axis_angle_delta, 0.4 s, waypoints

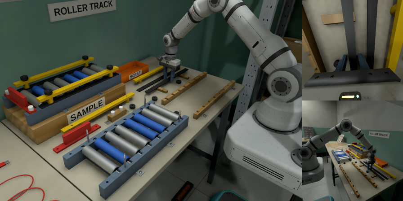R 667 -141 26, 0 0 -100, 100 4 0, 36. Base. Camera -51 850 622, 55 -65 -52, -75 -66 2

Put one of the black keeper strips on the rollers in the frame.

position: 0.0 0.0 0.1; gripper: 1.4
base: 0.0 0.0 0.0
